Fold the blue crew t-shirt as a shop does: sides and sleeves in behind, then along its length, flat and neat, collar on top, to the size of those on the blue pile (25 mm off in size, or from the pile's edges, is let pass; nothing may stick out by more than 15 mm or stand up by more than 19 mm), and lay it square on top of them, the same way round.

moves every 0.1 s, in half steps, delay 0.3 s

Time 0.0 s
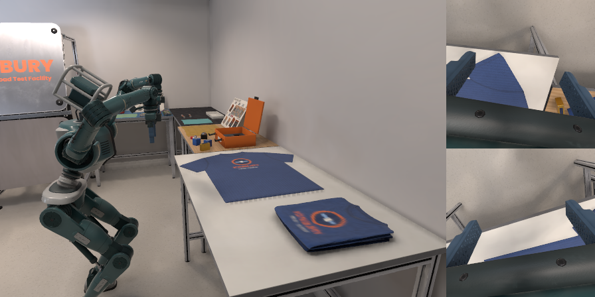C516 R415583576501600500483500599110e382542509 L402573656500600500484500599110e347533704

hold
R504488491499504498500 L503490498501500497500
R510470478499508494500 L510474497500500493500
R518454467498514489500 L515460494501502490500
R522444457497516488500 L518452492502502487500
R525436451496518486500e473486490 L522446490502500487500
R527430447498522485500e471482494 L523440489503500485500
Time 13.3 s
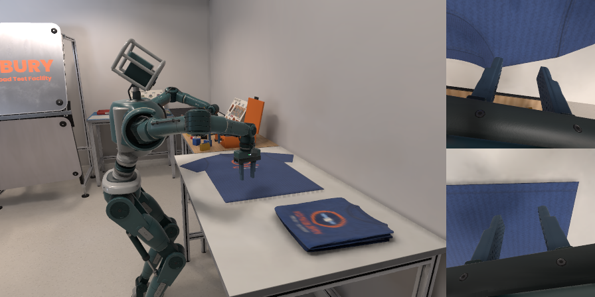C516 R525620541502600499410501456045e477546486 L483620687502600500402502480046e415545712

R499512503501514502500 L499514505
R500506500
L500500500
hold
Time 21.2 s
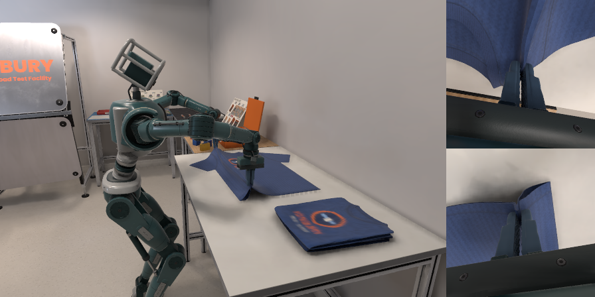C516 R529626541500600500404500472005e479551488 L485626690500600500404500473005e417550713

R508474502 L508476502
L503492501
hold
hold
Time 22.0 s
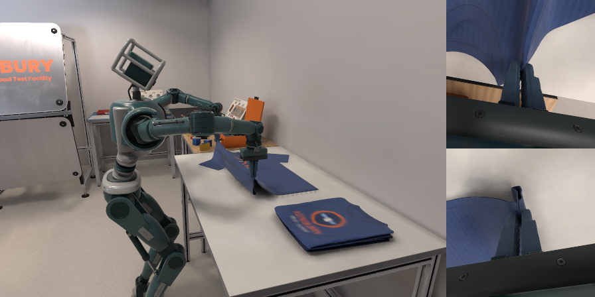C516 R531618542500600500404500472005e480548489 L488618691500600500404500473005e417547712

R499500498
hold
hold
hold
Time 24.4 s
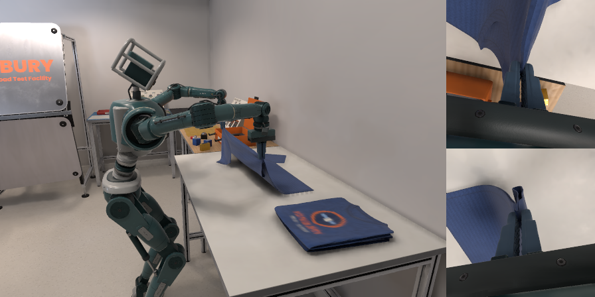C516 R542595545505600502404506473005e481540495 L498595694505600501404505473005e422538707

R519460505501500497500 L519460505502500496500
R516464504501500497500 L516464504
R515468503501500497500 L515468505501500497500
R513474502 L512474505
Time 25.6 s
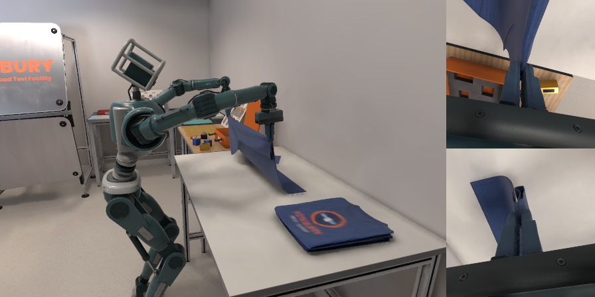C516 R549578547510600503404510473005e483534502 L506578697510599503404510473005e427534702

hold
hold
hold
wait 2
R500498500
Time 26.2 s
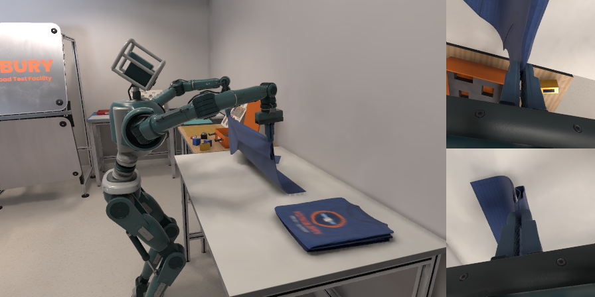C516 R549578547510600503404510473005e483534502 L506578697510599503404510473005e427534702

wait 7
R496508498 L497506499
R494516497 L493514500e491498505
R491518496 L490518499
R488518495 L489516497
R485518495 L488518495
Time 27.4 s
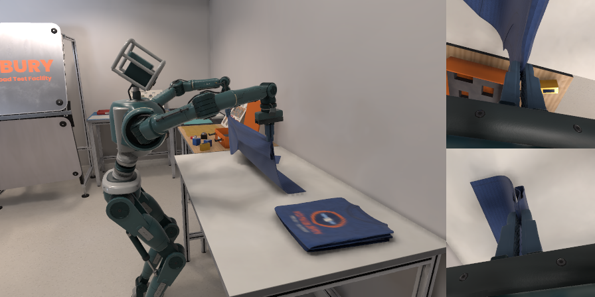C516 R549579547510600503404510473005e482535501 L506579696510599503404510473005e426534702

R484518496 L485518495
R482518497 L482518497
R481518495 L479518496
R477518492 L478518494
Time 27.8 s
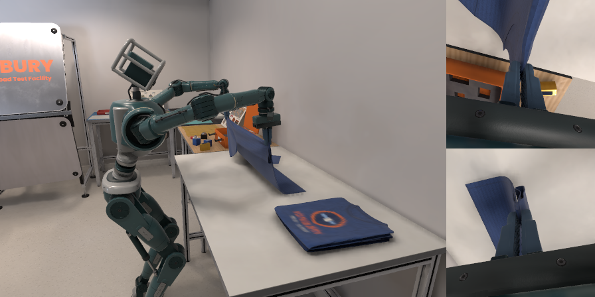C516 R546583546510599503404510473005e481536498 L503583696510599503404510473005e423535704

R473518490 L474518492499500498500
R469518490499500498500 L470518492
R468518493 L468518493
R467518491 L467520491
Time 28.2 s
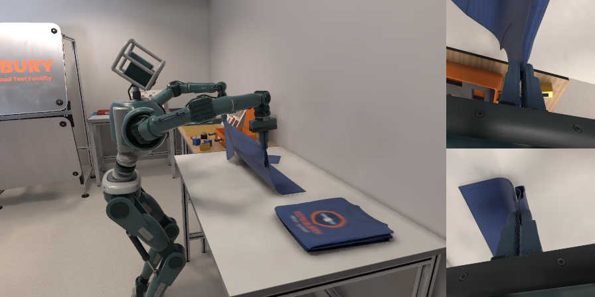C516 R542587545510599503404510473005e480537494 L499587695510599503404510473005e420536707

R468520489502500499500 L467520491502500499500
R467520491 L467520491
R467520491 L469522490
R469522490499500498500 L469524490499500498500
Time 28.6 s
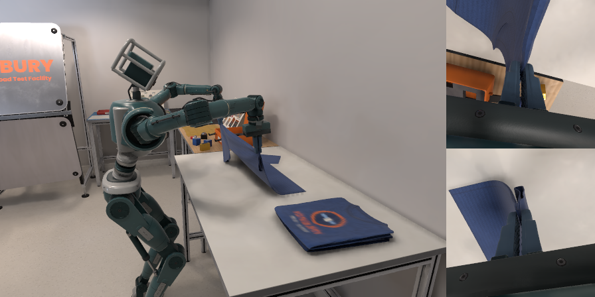C516 R536591543511599502404511473005e476539488 L493591693511599503404511473005e414538710

R469526490e482506478 L467524491
R467526491 L467526491
R467526491 L469528490502500499500
R467530491502500499500 L467530491
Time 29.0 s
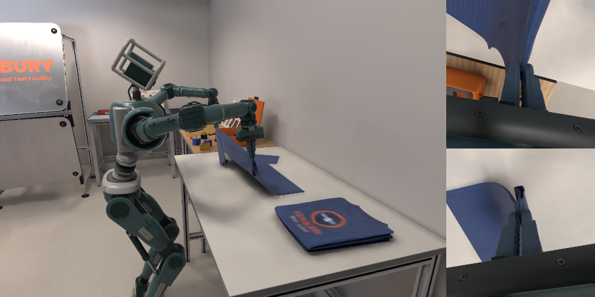C516 R529595541512599503405512473005e472542482 L486596691512599503405512473005e408540713

R467530491 L467530491e473508509
R466530490501500497500 L467530491499500498500
R466530490 L466530490
R467532491 L466532490501500497500
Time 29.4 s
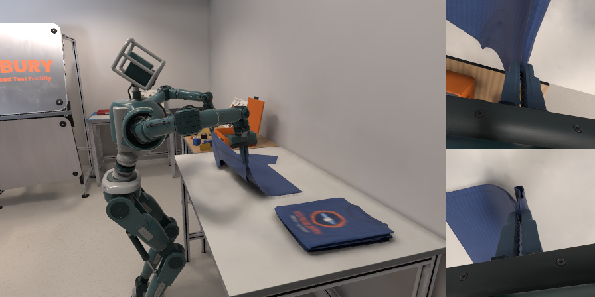C516 R522602539513599504405513473005e469545477 L479602689513599504405514473005e403543716

R467532491500500500500 L467532491
R469532490501500497500 L468532493
R469530490 L470530492501500497500
R470528492 L470530492
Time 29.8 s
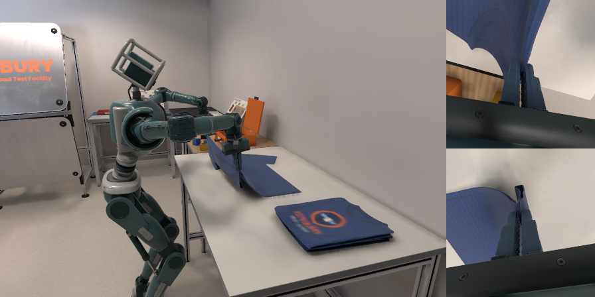C516 R515609537514599504405515473005e464549473 L472608687515599504405515473005e397546718

R470528492499500498500 L470530492
R473528493501500497500 L472528491
R473526493 L473526493501500497500
R474526492501500497500 L474526492
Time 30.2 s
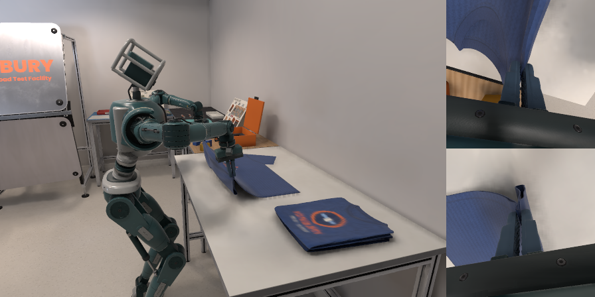C516 R508615535516599504405516473005e460553469 L465615685516599505405517473005e391550719

R474526492 L473528493501500497500
R474526492501500497500 L474528494
R475526493 L475526493501500497500
R475526493501500497500 L475524493e476522502
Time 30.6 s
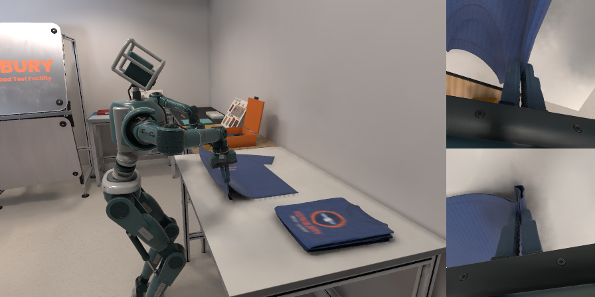C516 R502621533518598505406518473005e456557465 L459621683518598505405518473005e387554720

R475526493 L475526493501500497500e478524501
R475524493501500497500 L475526493e479520500
R477524492 L477526492501500497500
R477524492501500497500 L478524494501500497500
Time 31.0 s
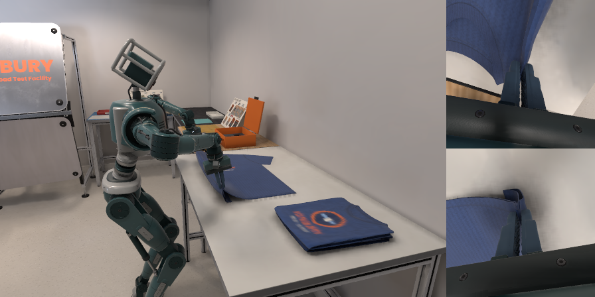C516 R497627532520598505406520473005e451560463 L454627682520598505406520473005e382558720

R478524494501500497500 L478524494501500497500
R479524496501500497500 L478524494501500497500
R478524494501500497500 L478524494502500496500
R480522493502500496500 L478524494
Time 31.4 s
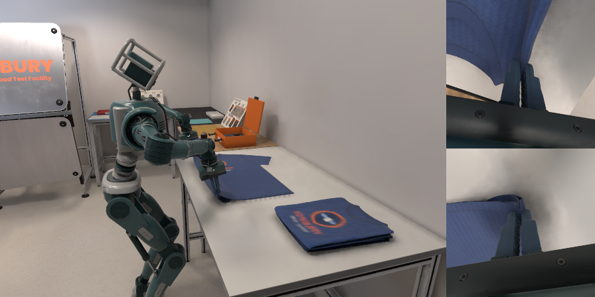C516 R491633530522597506406523473005e446563461 L448633680522597506406523473005e377562720

R481520495 L481522495501500497500
R489514497 L489514497
hold
R500500500
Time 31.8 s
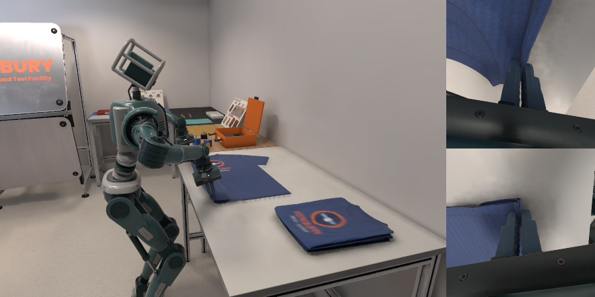C516 R487638529524597507407525473005e443565459 L444638679524597507407525473005e374564720

hold
R500498500499500498500
hold
hold
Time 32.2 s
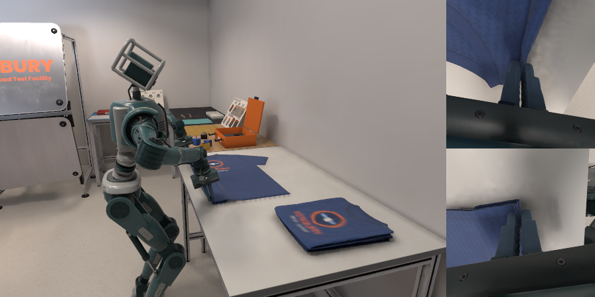C516 R486640528524597507407525473005e442565459 L443640678525597507407526474005e373564719

R500500500500500500540 L500500500500500500540
hold
hold
hold
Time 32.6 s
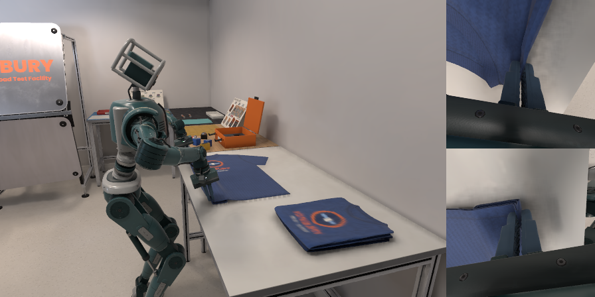C516 R486640528525597507407526473009e442565459 L443640678525597507407526474006e373564719

hold
hold
hold
hold
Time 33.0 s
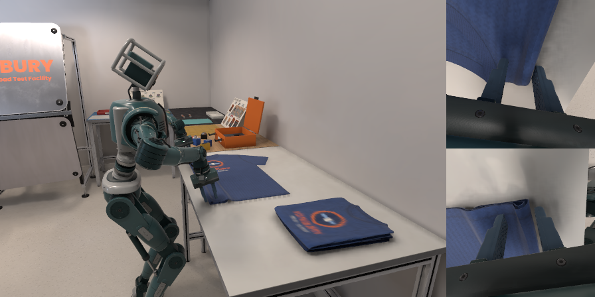C516 R486640528525597507407526473045e442565459 L443640678525597507407526474042e373564719

R499500498 L497500499
R496500498499500503500 L495498499499500503500
R489500497499500505500 L490498499499500505500
R486498496498500508500 L486498496498500508500
R481498495497500511500 L483498494497500511500
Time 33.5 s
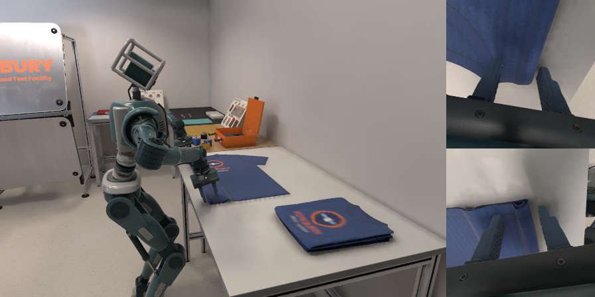C516 R485640528525597507407525473045e441565459 L442640678525597507407525473045e373564719

R481496495497500511500 L482496492497500511500
R481496495497500511500 L483496494497500511500
R486494496495500512500 L486494496497500511500
R492490498497500511500 L493490500497500511500
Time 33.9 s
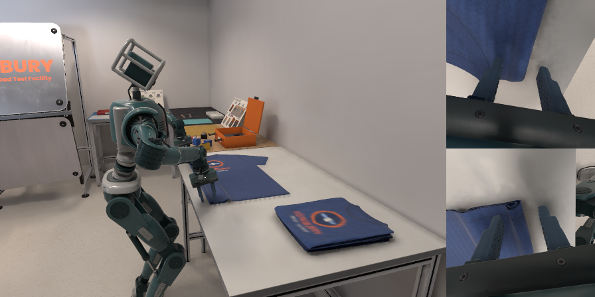C516 R483639527519598505406520473045e441565459 L439639678519598505406520473045e372564719

R499482498498500508500 L500482500496500509500
R504474500498500508500 L504472502498500508500
R510462501498500508500 L508460502499500505500
R511456503497500506500 L513454502499500505500
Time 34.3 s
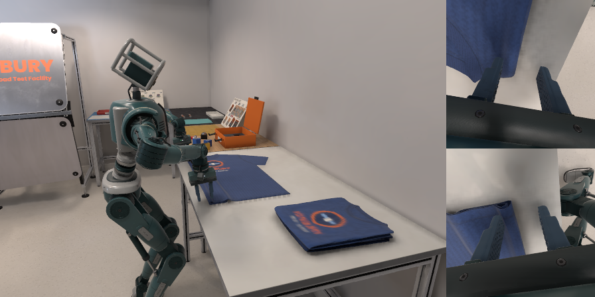C516 R480638527511599503405511472045e442565459 L437638677511599503404511473045e373564719

R514456504499500505500 L515456503499500505500
R519464505 L519464505499500505500
R527472507499500503500 L527472507
R537478511498500504500 L537478511499500503500
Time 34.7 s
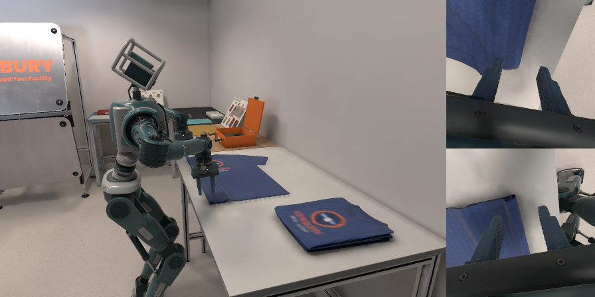C516 R481630527505600501404506472045e444564460 L438630677506600501404506473045e375562720

R549482513498500504500 L547482514499500503500
R557484515e545486522 L558482517499500503500
R566484517501500502500e550490531 L564484518499500503500
R569486520499500503500e550484531 L569486520
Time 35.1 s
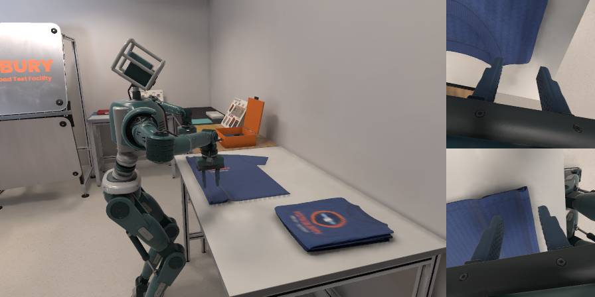C516 R487623529503600500404503473045e450560462 L444623679503600501404503473045e380560720

R572488521 L572488521
R571490519 L572490521501500502500
R568494518500500500500 L567494519
R563498517 L561496518500500500500
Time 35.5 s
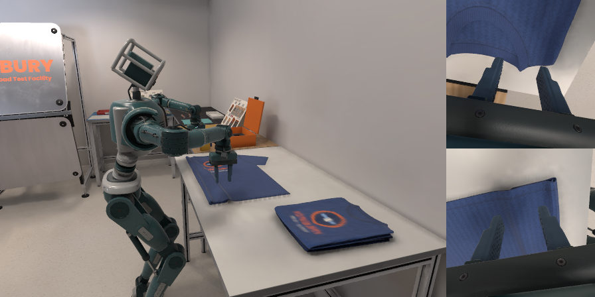C516 R500620533500600500404500473045e461557469 L457620683501600500404501473045e392556720

R558500517 L557500518
R553502515 L553502515
R552504514 L552504514
R552506514 L552504514
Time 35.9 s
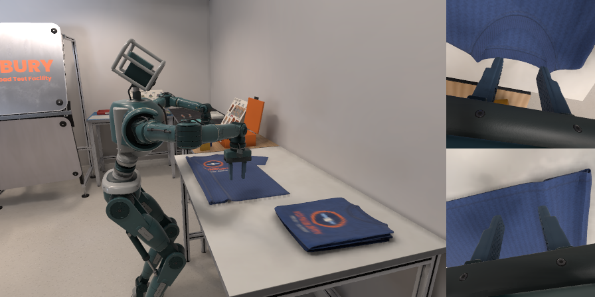C516 R515618537500600500404499473045e471554477 L472618687500600500404500473045e404554718

R550508515 L552506514
R548508516 L550510515
R548510516 L549512513
R548514516e525500539 L548514511e544500479
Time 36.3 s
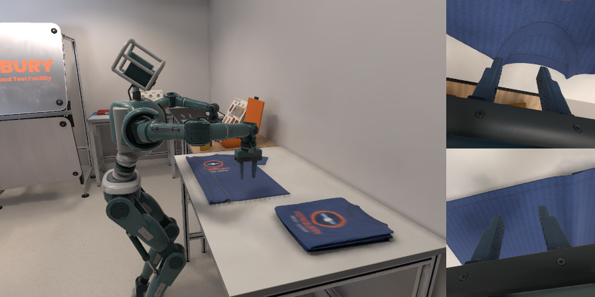C516 R527619540500600500404499472045e477554484 L484619690500600500404500473045e413554715

R547516514 L546516512
R546518512 L546518512
R545520513 L545520511
R538518513 L537518508
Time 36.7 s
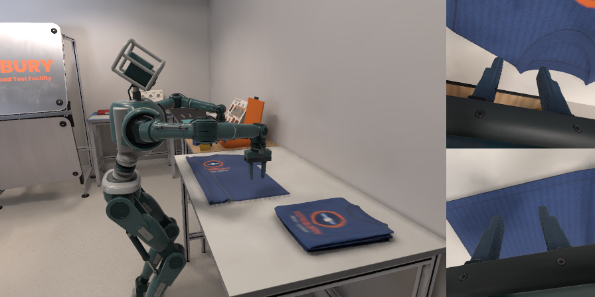C516 R537621544500600500404500472045e483555493 L494621693500600499404499473045e423555710

R520510507 L519510505
hold
hold
hold
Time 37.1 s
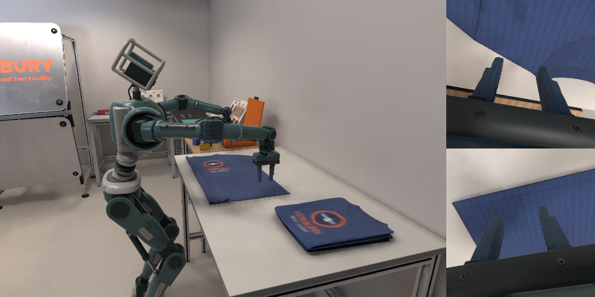C516 R547625547500600500404499472045e488557501 L504625695500600499404499473045e431557706

hold
R500518500 L500518500
R503536501 L499536498
R503544501 L499544498
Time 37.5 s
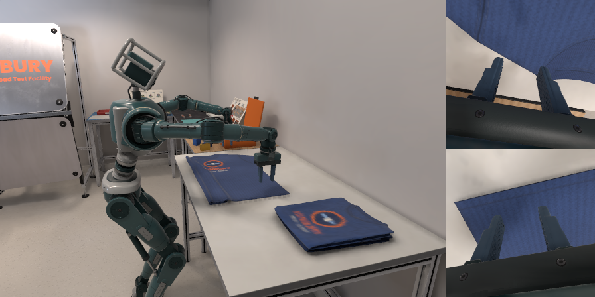C516 R547626547500600500404500472045e488557502 L505625695500600499404500473045e431557705

R503540501 L500540500
R500534500 L497534499
R500530500 L497530499
R502526499 L499526498
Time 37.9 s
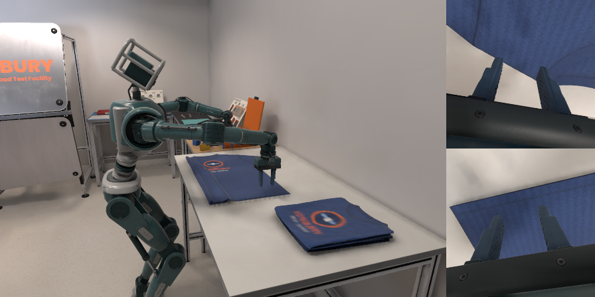C516 R548632547500600500404500472045e489560503 L504632695500600499404500473045e432560705

R503522501 L500522500
R501518502 L500518500
R498516501 L500516500
R500514500 L500514500
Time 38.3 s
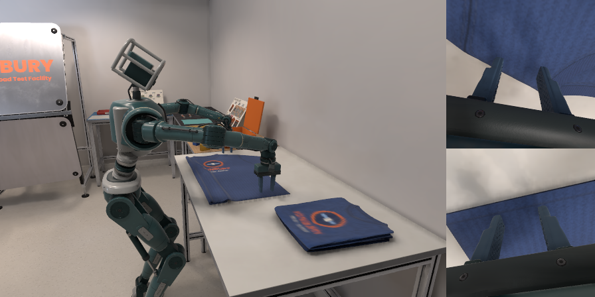C516 R548639547500600500404500472045e489563504 L504638695500600499404500473045e432563705

R500512500 L500512500
R500508500 L500508500
R500506500 L500506500
hold
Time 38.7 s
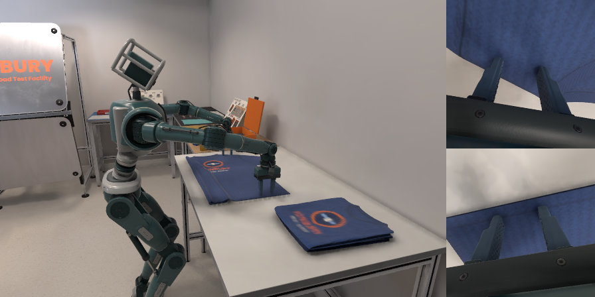C516 R548642547500600500404500472045e490565505 L504642695500600499404500473045e433565704

hold
R497506499501500502497 L499504498500500500497
L497504499
R496506498500500500497 L497504499500500500497
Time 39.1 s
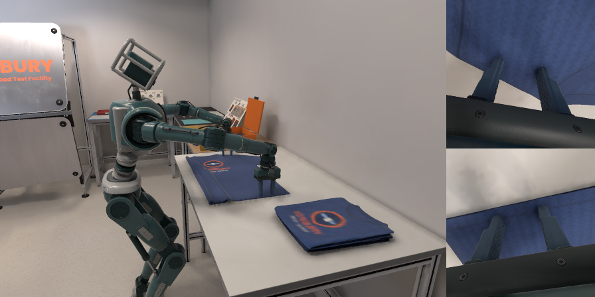C516 R548643547500600500404500472045e490565505 L504643695500600499404500473045e433566704

R494506497 L495504499
R494506497498500501497 L495504499501500502497
hold
R495506499499500503497 L497504499500500500497
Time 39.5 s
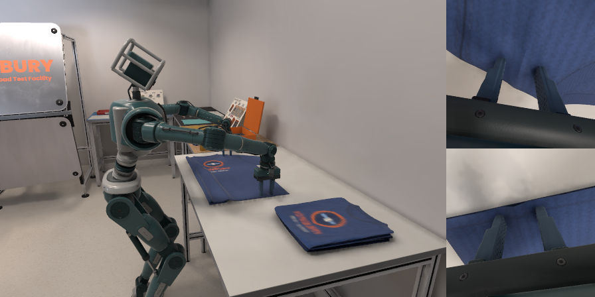C516 R548643547501600500404501472039e490565504 L504643695500600499404500473039e433566704

L496504500
R494506497501500502497 L496504500500500500497
R494506497 L495504499
R494506497498500501497 L495504499500500500497
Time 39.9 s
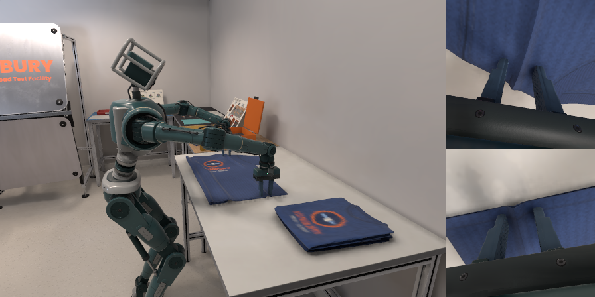C516 R547643547500600500404500472034e489565504 L503643695500600500404500473033e432565705

R495506499498500501500 L496504500
R495506499501500502497 L496504500501500502497
R494506497501500502500 L496504500
R494506497498500501497 L496504500500500500497
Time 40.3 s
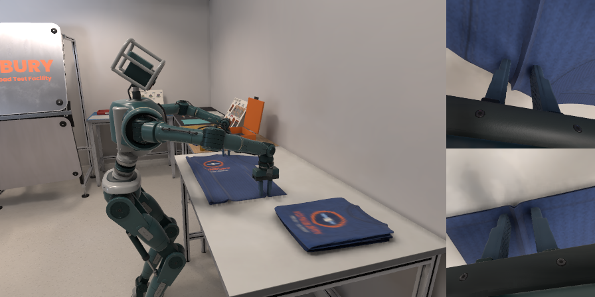C516 R546643546501600500404500472028e489565503 L502643694501600500404501473027e431565705

R494506497498500501500 L495504499
R496506498501500502497 L495504499500500500497
R496506498
R495506499498500501497 L497504499501500502497
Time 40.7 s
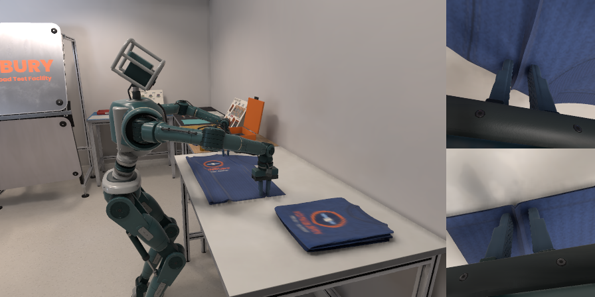C516 R545643546501600500404500472022e489565502 L501643694501600500404501473021e431565706

R494506497498500501500 L496504500
R494506497499500503497 L495504499498500501497
hold
R496506498500500500497 L497504499500500500497
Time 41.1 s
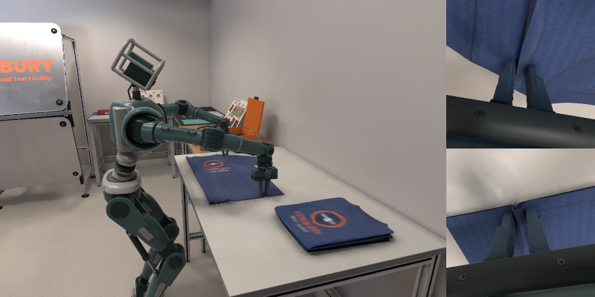C516 R544643546501600500404500472017e488565501 L501643694500600500404500473016e430565706

hold
R498506497500500500497 L498504501500500500497
R499506498
R499506498499500503497 L499504503501500502497
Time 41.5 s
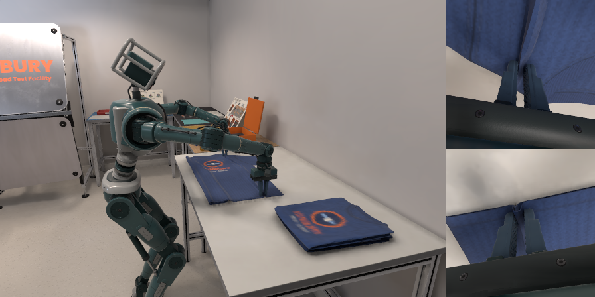C516 R544643546501600500404501472012e488565501 L500643694501600500404500473010e430565707

hold
hold
hold
hold
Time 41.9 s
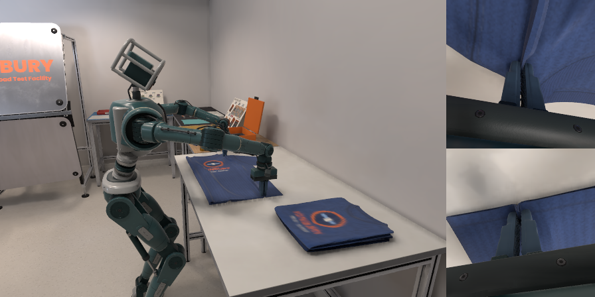C516 R544643546500600500404500472005e488565501 L500643694500600500404500473004e430565707

R499506498500500500507 L498504501500500500507
hold
L499504503500498500507
hold
R499506498498500501490 L498504501500500500490
hold
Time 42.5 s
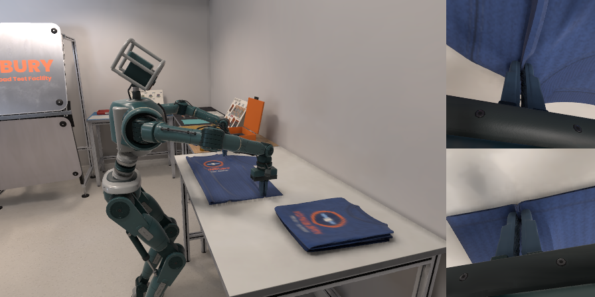C516 R544643546500600500404500472005e488565501 L500643694501600500404500473005e430565707

hold
L501504502
hold
hold
